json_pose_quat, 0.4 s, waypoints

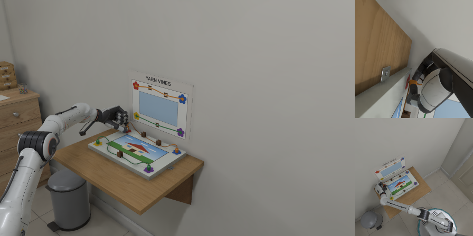R 869 335 38, 55 -66 -51, 78 62 4, 1, tips 24 50 154, 26 81 156, 9 64 89, -15 61 80, -31 59 72. Base. Camera -66 -666 690, 75 54 -39, 60 -80 4
{"arm": {"position": [0.869, 0.335, 0.038], "rotation": [0.452, 0.386, 0.779, -0.199], "gripper": 0.001, "thumb": [0.024, 0.050, 0.154], "index": [0.026, 0.081, 0.156], "middle": [0.009, 0.064, 0.089], "ring": [-0.015, 0.061, 0.080], "little": [-0.031, 0.059, 0.072]}, "base": [0.000, 0.000, 0.000]}

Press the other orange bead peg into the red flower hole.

{"arm": {"position": [0.869, 0.333, 0.026], "rotation": [0.450, 0.385, 0.780, -0.202], "gripper": 0.000, "thumb": [0.028, 0.072, 0.143], "index": [0.031, 0.059, 0.143], "ring": [-0.015, 0.061, 0.079]}}
